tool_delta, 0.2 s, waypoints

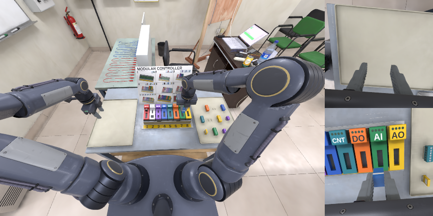R 136 566 396, 0 100 0, 100 0 3, 18. L -374 549 353, 0 100 0, -3 0 100, 42. Base. Head -2 54. Camera 729, 0 81 58, 100 0 0

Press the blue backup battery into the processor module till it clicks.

R500434500500500500482 L500500500 B500500500
